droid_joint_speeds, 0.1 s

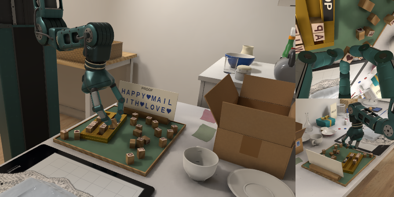R joints 1 0 103 0 -114 -2, 423 -3 82, 48 2 -88, 88 1 48, 14, tips 0 -11 149, 16 9 152, -14 8 152. Torso joints 753. Base. Camera 923 -443 399, -60 72 -35, 75 65 8

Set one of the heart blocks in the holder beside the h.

[0.15, -0.38, 0.33, 1.09, 0.08, 1.45, 1.00, 0.000, 0.000, 0.000, 0.000, 0.000, 0.000, 0.000, 0.000, 0.000, 0.000, 0.000, 0.000, 0.00]
